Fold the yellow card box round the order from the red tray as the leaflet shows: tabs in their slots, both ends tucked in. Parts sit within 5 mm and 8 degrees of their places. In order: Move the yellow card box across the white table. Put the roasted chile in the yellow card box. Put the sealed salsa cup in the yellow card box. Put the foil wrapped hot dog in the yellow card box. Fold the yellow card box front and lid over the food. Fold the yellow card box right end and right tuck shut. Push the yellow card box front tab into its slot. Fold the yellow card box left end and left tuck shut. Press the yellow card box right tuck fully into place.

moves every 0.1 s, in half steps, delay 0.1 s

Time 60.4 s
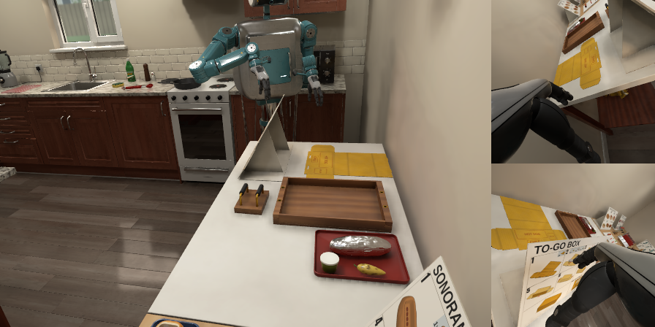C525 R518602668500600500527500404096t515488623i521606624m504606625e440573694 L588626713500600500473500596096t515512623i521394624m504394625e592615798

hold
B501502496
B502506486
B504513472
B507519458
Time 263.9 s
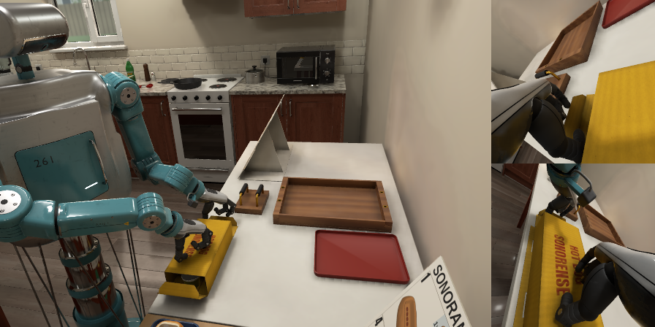C525 R456655440501600500575499566028t516517607i516577607m506543574e374592401 L469665493500600500414500448028t516483607i516424606m506456575e403629538

L502496496484516532500
Ri499505502 L502494498484516532500i500501501e529496507
L502496498487522526500i500499501e535492520
L502500498492530519500
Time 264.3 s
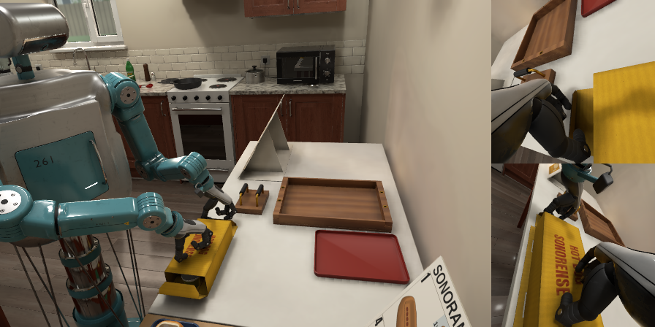C525 R456655440501600500575500567028t516517607i516577607m506543574e374592401 L467664491472595488412470462026t515483607i517427607m506456575e410628539

L500502500496534515500i500498501
Ri499505503 L500502500497536510500
L500504500497538508500i500498501
L500508498499538506500i499498500
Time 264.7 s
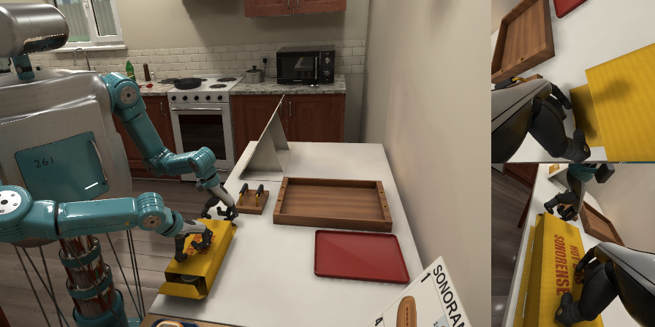C525 R456655440501600500575500567028t516517607i516577607m506543574e374592401 L466664492461592495409461486027t515483607i517425608m506456575e414626543

L498512496500536500500
L500516496500534496500
L500516496499528494500i500498501
Rt500497500 L500514498500520496500
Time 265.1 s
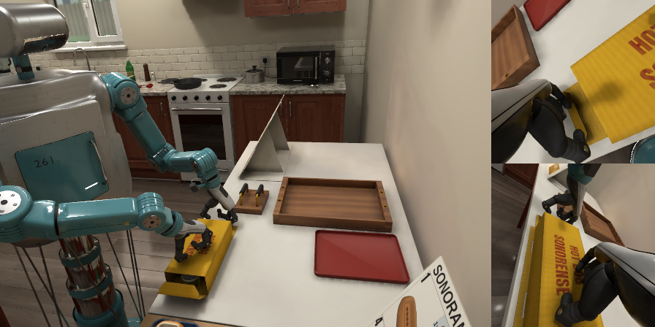C525 R456655440501600500575499567028t516517607i516577607m506543574e374592401 L466666492461592504408461510028t515483607i516424607m506456575e416624548

L500508498500510498500
L502502500i500499500
Rt499497500 L502494502500494502500
L505484505500484504500
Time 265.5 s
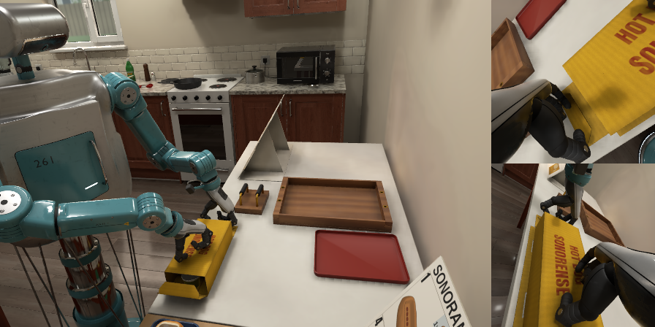C525 R456655440501600500575499567028t516517607i516577607m506543574e374592401 L466667492464593507408463516028t515483607i516423608m506456575e416624549

L505484507500474504500
L505488507500468502500
L505490505500466500500
L507490505500466500500
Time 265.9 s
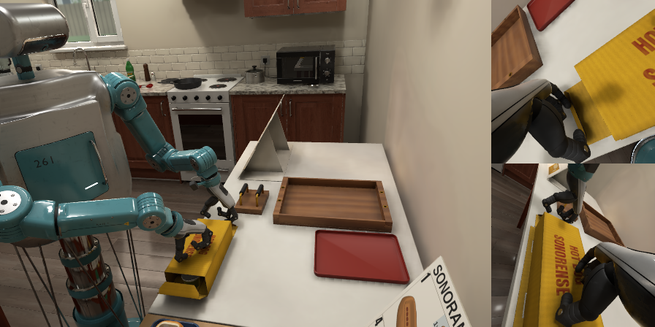C525 R456655440501600500575499566028t516517607i516576607m506543574e374592401 L466664493461592501408461500028t515483607i516422608m506456575e415625546

L507496505502466498500
Ri499506503 L507502507502466496500i500501500
L505502505502468496500
L505502505502470496500e491504489
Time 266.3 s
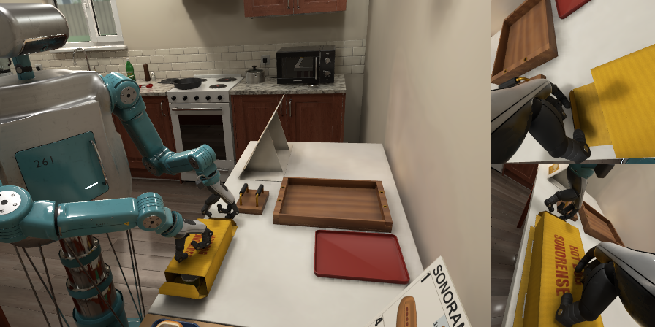C525 R456655440501600500575499566028t516517607i516577607m506543574e374592401 L467662494464593491410463477028t516483607i516422608m506456575e412627543

L504502504502476496500
L504504502502484498500
Ri499507502
L502502500502498500500
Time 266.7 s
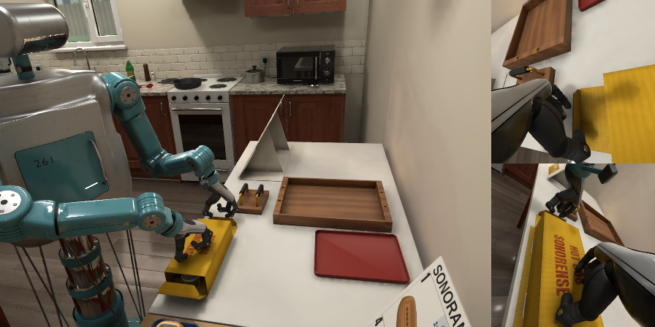C525 R456655440501600500575499566028t516517607i516577608m506543574e374592401 L468663494469594485415466461028t516483607i516423608m506456575e410628540

hold
Rt500497500
L502502498500500500500
L504506498503496494500
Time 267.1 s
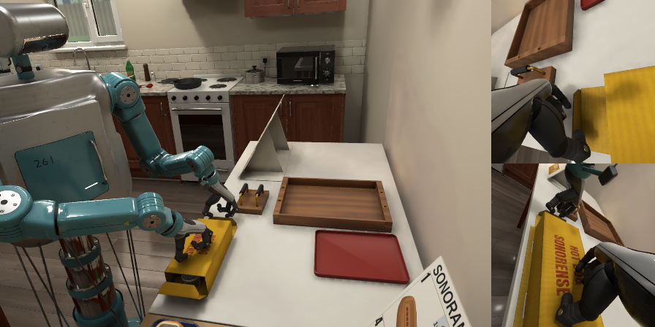C525 R456655440501600500575499566028t516517607i516578607m506543574e374592401 L468663494469594486415466460028t516483607i516423608m506456575e410628540

L504512496507492489500
Ri499505503 L502518496510490483500
L503522494512488480500
L501522494512490480500
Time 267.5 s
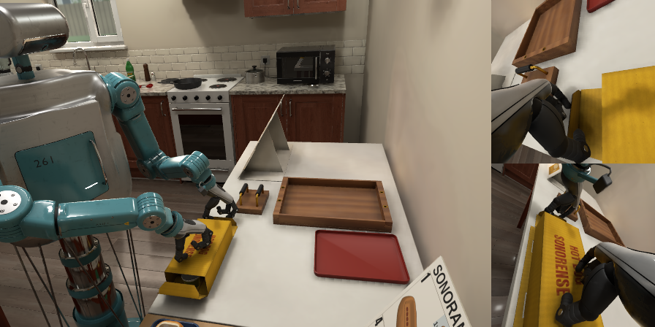C525 R456655440501600500575499567028t516517607i516578607m506543574e374592401 L469666494481598490415479452028t516483607i516423608m506456575e407629539

L503518494510492483500
L502520496509494487500
L499522494505498491500m500500501
L497520490502500496500
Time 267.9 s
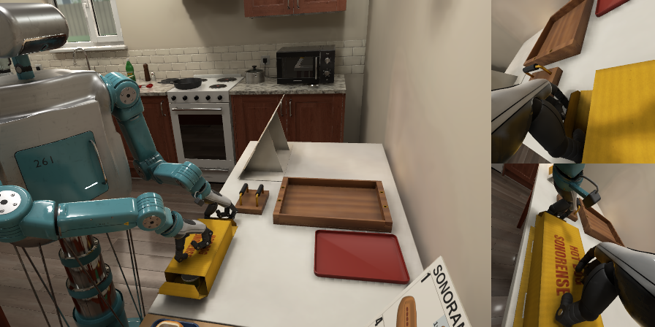C525 R456655440501600500575499567029t516517607i516577608m506543574e374592401 L469670493492600495415491448028t516483607i516423608m506457574e405629538

L500508486
L500502484500500500500
L498502484
L499502488
